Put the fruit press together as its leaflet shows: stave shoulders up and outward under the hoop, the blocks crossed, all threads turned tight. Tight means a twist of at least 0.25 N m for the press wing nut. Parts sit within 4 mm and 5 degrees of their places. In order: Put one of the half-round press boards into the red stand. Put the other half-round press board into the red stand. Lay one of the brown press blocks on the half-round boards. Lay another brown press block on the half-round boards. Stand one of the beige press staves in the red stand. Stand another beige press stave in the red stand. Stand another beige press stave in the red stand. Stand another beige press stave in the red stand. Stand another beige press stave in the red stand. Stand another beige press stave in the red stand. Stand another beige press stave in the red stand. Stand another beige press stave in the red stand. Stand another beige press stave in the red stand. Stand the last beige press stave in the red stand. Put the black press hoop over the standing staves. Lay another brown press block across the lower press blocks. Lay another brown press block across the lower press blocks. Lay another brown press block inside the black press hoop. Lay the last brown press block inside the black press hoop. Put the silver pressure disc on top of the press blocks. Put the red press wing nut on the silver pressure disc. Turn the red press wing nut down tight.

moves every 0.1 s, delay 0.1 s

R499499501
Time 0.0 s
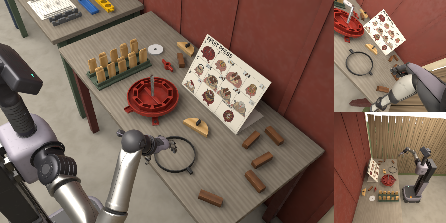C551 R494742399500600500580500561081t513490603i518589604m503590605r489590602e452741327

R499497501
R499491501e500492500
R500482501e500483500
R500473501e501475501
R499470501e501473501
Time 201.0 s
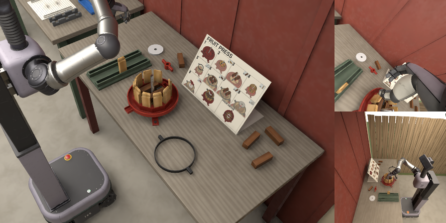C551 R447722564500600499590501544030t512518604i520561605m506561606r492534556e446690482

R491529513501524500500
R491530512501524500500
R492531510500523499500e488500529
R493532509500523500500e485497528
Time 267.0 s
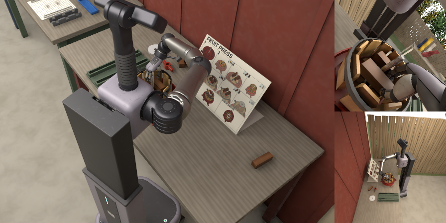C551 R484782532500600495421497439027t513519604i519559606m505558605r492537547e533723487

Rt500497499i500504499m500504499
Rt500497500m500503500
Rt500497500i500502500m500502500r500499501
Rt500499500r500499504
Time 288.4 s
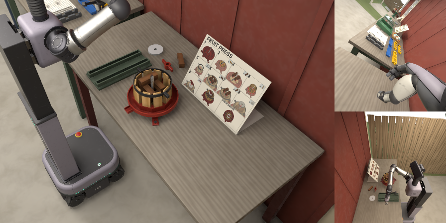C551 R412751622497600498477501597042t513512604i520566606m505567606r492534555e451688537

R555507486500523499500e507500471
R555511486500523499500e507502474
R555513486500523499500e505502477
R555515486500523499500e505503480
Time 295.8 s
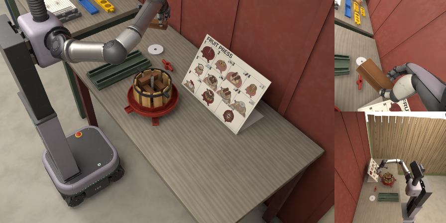C551 R494722565501600500527500596025t513519605i520556606m505556605r492535547e451699483

R486478441500477501500
R491489438499476501500
R497505438499476501500
R502519441499476501500
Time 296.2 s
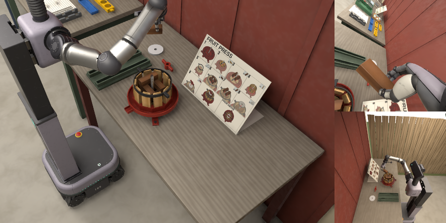C551 R489716541501600501496499600025t513519605i520556606m505556605r492535547e446706472

R505534448499476501500
R506544456499477501500
R505553467499477500500
R504558476499477500500
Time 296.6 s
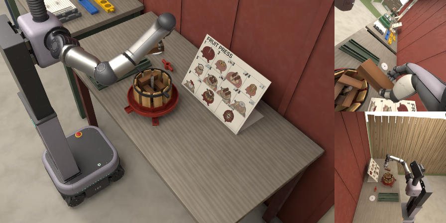C551 R491730525500600501468500595025t513519605i520556606m505556605r492535547e444713467

R503562484499477500500
R502563489499477500500t504524492r499501500
R500564494500482500500
R499562497500487500500
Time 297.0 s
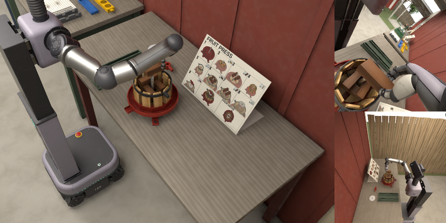C551 R492752520500600500444500583024t514519605i520556606m505556605r491536547e444716467

R499552499
R499538500
R499521500
R499509501
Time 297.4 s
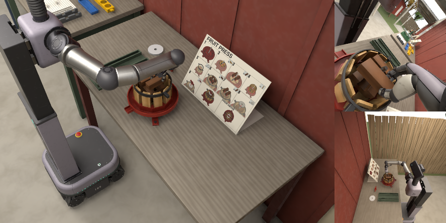C551 R492768520500600500439500579024t514519604i520556606m505556605r491536547e445718468

R499502501
hold
hold
R499502503499499502500
R498506505498498504500
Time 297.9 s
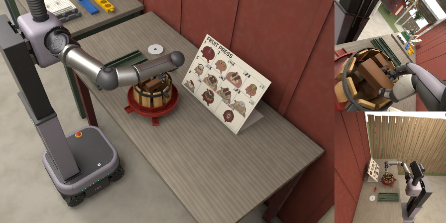C551 R492769520500600500439500579024t514519604i520556606m505556605r491536547e445718468

R499509505t501523493m499491497
R499510503498499502500
R499509501
R499507500
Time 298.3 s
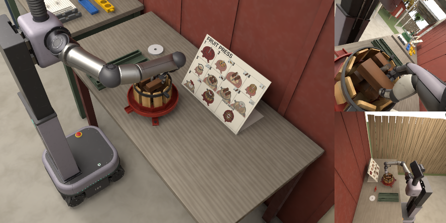C551 R492772521496600498438499578025t513519604i520556606m505556605r491536547e447717470

R499505501
R499503501
R499502501
hold
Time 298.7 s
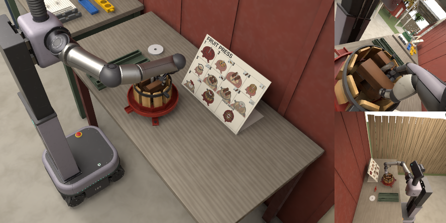C551 R492774521496600498438499578025t513519604i520556606m505556605r491536547e447717471

hold
Rt502518495i499490497m500493498
Rt501506499i500497499m500497499
Rt500499500i500501500m500501500
Rt500498500i500502500m500502500
Rt500497500i500503500m500503500
Rt500496500i500504500m500504500
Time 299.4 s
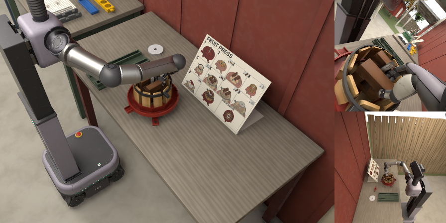C551 R492774521496600498438500578028t513517605i521558606m505558605r491536547e447717471

Ri499506500m500505500r500499504
Rt500499500i499504500m500503500r501498505
Rt500501500r501498506
Rr500499504
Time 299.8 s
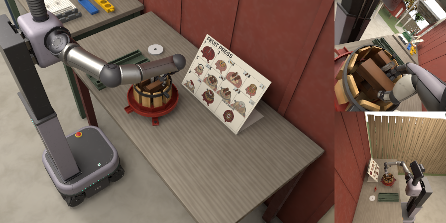C551 R492774521496600498438500578037t513514605i520563606m505563605r491535550e447717471

Rr500500503
Rt500501500r500500502
hold
hold
R498484502500502500500
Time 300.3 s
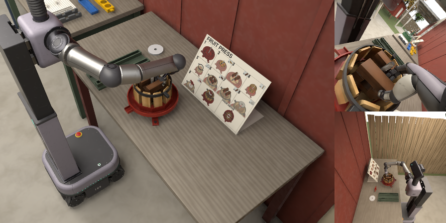C551 R492774521496600498438500578036t513515605i520564606m505563605r492534555e447717471

R495469506500505500500
R488460517501509500500
R479464530501512499500
R472475543500515499500
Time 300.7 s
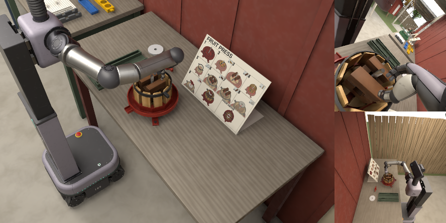C551 R490765524496600498443499582035t513515605i520564606m505563605r492534555e446717469

R469487553500516499500
R468498558500517500500
R470505561501517500500
R473511562501517500500
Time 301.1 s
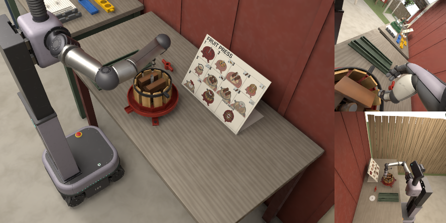C551 R478761545497600498463500593035t513515605i520564606m505563605r492534555e445716468

R477516563501516499500e517491521
R482520564501516499500e521488529
R486523564501516499500
R491525564501517499500
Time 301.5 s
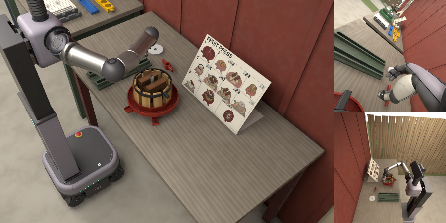C551 R472767567498600499482501598035t513515605i520564606m505563605r492534555e452712477

R495527563501517499500
R500529563501517499500
R503530562501517499500
R507532561501517499500
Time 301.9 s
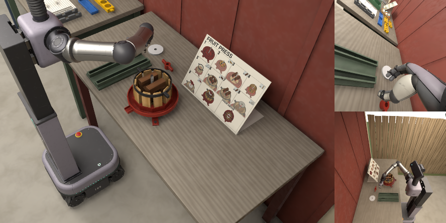C551 R471775586498600499500501600035t513515605i520564606m505563605r492534555e458707492

R510533560501517499500e508496573
R513535558501516498500e503503574
R514538555500516498500e498511572
R515541551500516498500
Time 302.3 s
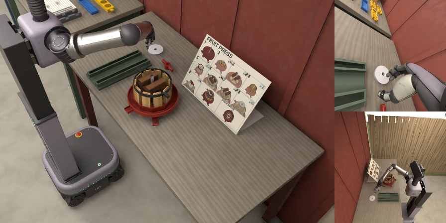C551 R476788608499600500522500598035t513515605i520564606m505563605r492534555e461705523

R514543545500516498500
R511539532500513499500
R506532519501508499500
R503520508501504499500
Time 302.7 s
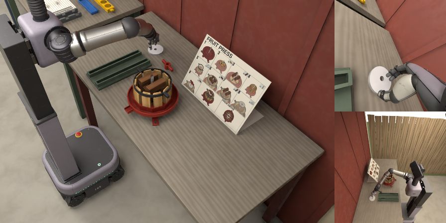C551 R479801620499600499537501593035t513515605i520564606m505563605r492534555e459712538

hold
hold
hold
hold
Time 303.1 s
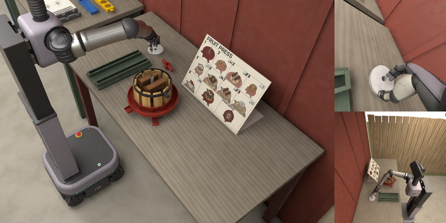C551 R480805621500600500539500592035t513515605i520564606m505563605r492534555e458715542

R499500500t500499500i500501500
Rt500494501i499507501m500492496
Rt499485501i496516501m499481483
Rt500478499i496519499m500476467
Rt500480498i495517497m501483463
Ri496510497m501494476
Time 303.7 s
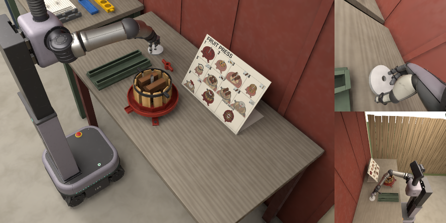C551 R480805621500600500539500592047t512502606i517579607m504543588r492534555e458715542

hold
Rm500500497
hold
Rt500512501i500492501m500499499
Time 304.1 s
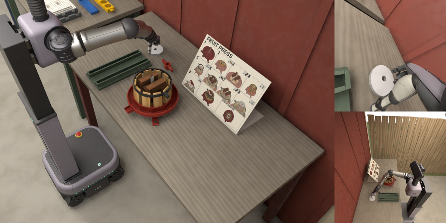C551 R480805621500600500539500592061t512489603i513589604m505537563r492534555e458715542

Rt500517501i500489501
Ri500489501
Rt500510500i500488500
Rt500509500i500489500m500500499
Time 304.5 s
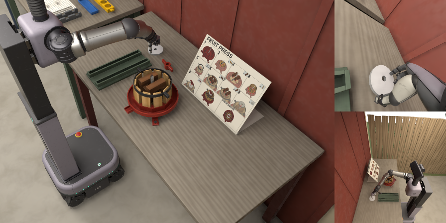C551 R480805621500600500539500592039t513505604i513577605m505536563r492534555e458715542

Rt500504500i500498500m500500499
Rt500506500i500496500
Rt500499500i500499500m500500501
R499504500t500501500i500497500
R500512500t501509499i501490499m500500499r500500498
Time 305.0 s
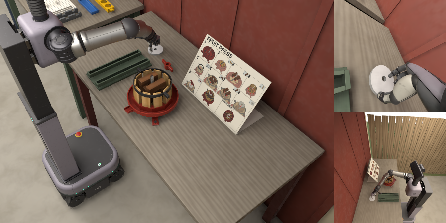C551 R480805621500600500539500592027t512512604i513568605m505536562r492534555e458715542

R500518500499500499500t500499500i500499500m500501500r500500501
R500519500t500498500m500501500r500500501
R500514500m500500501r500500501
R500507500
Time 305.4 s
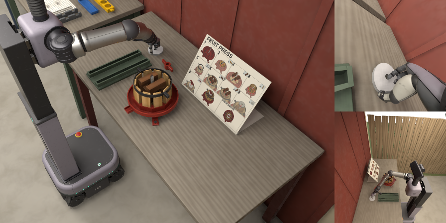C551 R480810621500600500538500592025t513513604i513565605m505537562r492534556e457719544

Rt500499500
R499500500
hold
Rt500505500i500495500
hold
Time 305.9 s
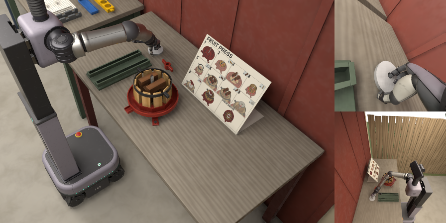C551 R480812621501600500539500592028t513512604i513567605m505537563r492534556e457720544

Rt500505500i500495500
Rt500504500i499500500
Rt500501500i500498500
Rt501512498i501486497m500500498r500500499
Rt502524493i503474492m500500497r500500497
Rt503528491i504471490
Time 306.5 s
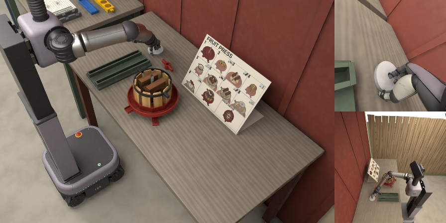C551 R480812621501600500538500592019t512517604i513561605m505537561r492534554e457720544

Rt503529490i504471489m500500497
Rt504531488i504469487r500500498
Rt503528490i500472489m500500497r500500498
Rt505530489i498469487r500500498
Rt507528490i502472489m500500497r500500498
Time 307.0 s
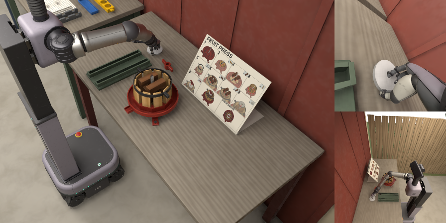C551 R480812621501600500538500592018t511518604i512560605m505537557r492534551e457720544

Rt504521494i504480494r500500498
Rt502515496i502485496m500500498r500500498
Rt502519495i503482495m500500498r500501498
Rt500513497i501486497
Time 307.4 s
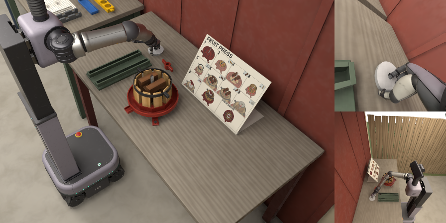C551 R480812621501600500539500592019t514518604i512561605m505537555r492534549e457720544

Ri502486497m500501498r500501499
Rr500501499
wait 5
Rt500507499i501493499
Rt500499500i500499500
Rt500499500i500501500
Rt500498500i500503500
Rt500497500i500504500
Rt500494500i500506500m500499502r500499502
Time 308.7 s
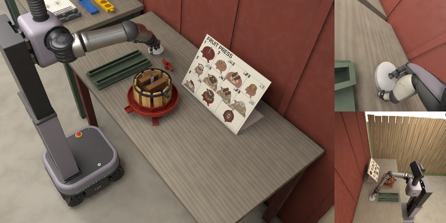C551 R480812621501600500539500592023t514515604i512564605m505538552r492536547e457720544

Ri500504500m500500505r500499504
Rt499497500m500500506r500499504
Rm500500505r500499505
Rm500500504r500499504
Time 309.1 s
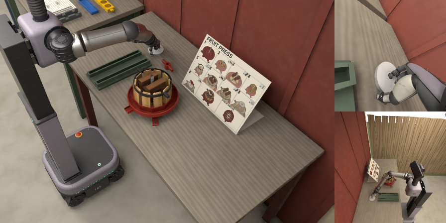C551 R480812621501600500539500592030t513510604i512568605m505537558r492534551e457720544

Rm500499504r500500503
Rr500500502
hold
hold
R499490500
